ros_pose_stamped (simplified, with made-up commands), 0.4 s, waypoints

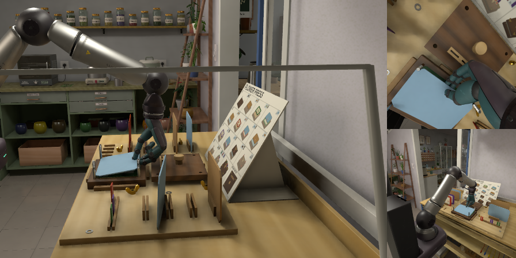R 574 0 67, -67 -2 -74, 74 6 -67, 2, tips 15 37 124, 25 56 126, 7 53 127, -10 43 56, -22 42 51. Base. Camera 615 -1172 427, 10 97 -23, 99 -11 -1
pose: {position: {x: 0.5741, y: -0.0001, z: 0.0672}, orientation: {x: -0.637, y: -0.682, z: 0.255, w: 0.254}}
gripper: {position: 0.0022}
thumb: {thumb_x: 0.0153, thumb_y: 0.0375, thumb_z: 0.1243}
index: {index_x: 0.0247, index_y: 0.0557, index_z: 0.1265}
middle: {middle_x: 0.0073, middle_y: 0.0535, middle_z: 0.1273}
ring: {ring_x: -0.0101, ring_y: 0.0428, ring_z: 0.0560}
little: {little_x: -0.0221, little_y: 0.0421, little_z: 0.0509}
base: {forward: 0.0000, left: 0.0000, turn_left: 0.000}

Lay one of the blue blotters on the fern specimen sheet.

pose: {position: {x: 0.5893, y: -0.0001, z: 0.0952}, orientation: {x: -0.652, y: -0.692, z: 0.219, w: 0.221}}
gripper: {position: 0.0192}
thumb: {thumb_x: 0.0153, thumb_y: 0.0303, thumb_z: 0.1243}
index: {index_x: 0.0235, index_y: 0.0628, index_z: 0.1253}
middle: {middle_x: 0.0073, middle_y: 0.0651, middle_z: 0.1256}
ring: {ring_x: -0.0101, ring_y: 0.0401, ring_z: 0.0607}
little: {little_x: -0.0216, little_y: 0.0405, little_z: 0.0550}
